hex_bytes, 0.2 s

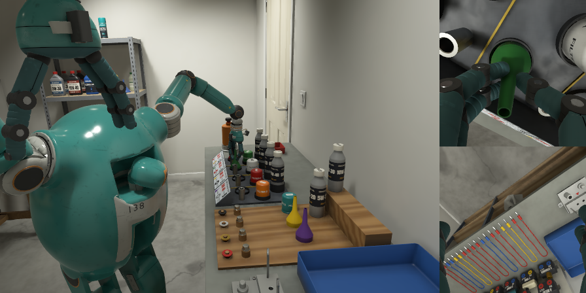R -180 80 358, 0 100 0, 50 0 86, 126, tips 0 -75 146, 12 74 147, -12 74 147. L 64 496 1432, -3 100 4, 57 5 -82, 5, tips 0 11 145, 12 -11 146, -12 -12 147. Base. Camera 572, -1 29 96, 100 4 0

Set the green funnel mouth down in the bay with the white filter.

800800800800800800000800800800800800800800800800800800800800800800EB580085A8168007B680F8007A4815800800800
